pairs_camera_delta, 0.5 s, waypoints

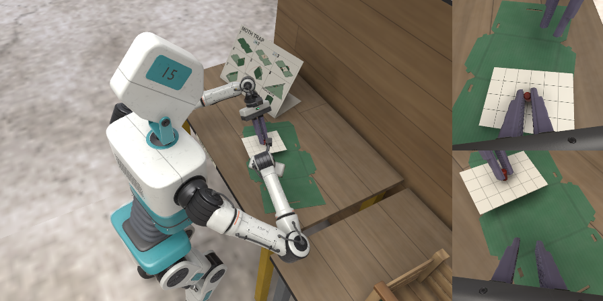R 180 89 1535, 19 20 96, 93 26 -24, 30. L 166 -44 1645, 29 90 32, -86 39 -33, 13. Base. Camera 1284, -1 -65 -76

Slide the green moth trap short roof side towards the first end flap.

R: position x=-66 y=-16 z=+14 rotation rx=-0.4 ry=-13.9 rz=-15.4 grip=-24 | L: position x=+50 y=+43 z=-42 rotation rx=-0.1 ry=+3.2 rz=+3.5 grip=-10 | base forward=+0 left=+0 turn_left=+0.0
